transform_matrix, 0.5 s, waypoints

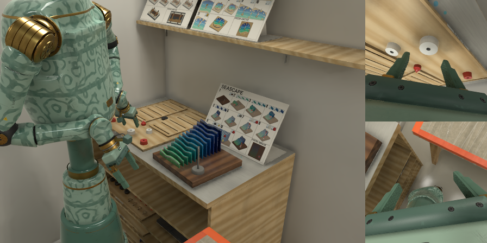R 249 -142 1034, 49 -1 -87, -1 -100 0, 110. L 66 463 946, 10 44 -89, -98 21 -1, 68. Base. Camera 578 -1115 1707, -13 90 -41, 99 15 1
right matrix: 0.870 -0.008 0.493 0.249 -0.005 -1.000 -0.008 -0.142 0.493 0.005 -0.870 1.034; gripper: 0.110
left matrix: -0.185 -0.978 0.101 0.066 -0.872 0.210 0.441 0.463 -0.453 -0.007 -0.892 0.946; gripper: 0.068
base: 0.000 0.000 0.000

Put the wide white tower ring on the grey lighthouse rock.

left matrix: -0.185 -0.978 0.101 0.065 -0.872 0.210 0.441 0.463 -0.453 -0.007 -0.892 0.907; gripper: 0.058
